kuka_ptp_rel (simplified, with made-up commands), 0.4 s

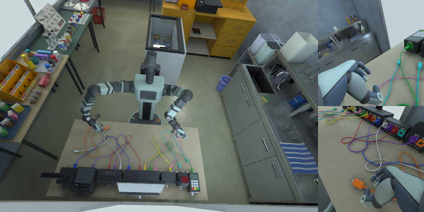R joints 132 38 -36 98 -39 -34 -35, 363 -396 35, -45 37 -81, 88 30 -36, 13, tips 14 22 90, 14 59 92, 5 36 63, -8 33 55. L joints 140 15 25 129 66 6 98, 455 313 134, 42 0 -91, 0 -100 0, 22, tips 14 -16 90, 14 -63 91, 6 -36 62, -8 -34 56. Torso joints 690. Base. Camera 934 -9 1336, -55 9 -83, -2 99 12

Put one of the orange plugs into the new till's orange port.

R: PTP_REL {A1 4.32, A2 9.80, A3 -3.84, A4 1.41, A5 -9.05, A6 4.53, A7 -10.79}
R: GRIP(11.2)
R: SET_index({index_x 0.4, index_y -1.4, index_z -0.2})
L: PTP_REL {A1 -0.05, A2 0.11, A3 -0.11, A4 -0.09, A5 -0.07, A6 0.10, A7 -0.16}
L: GRIP(22.5)
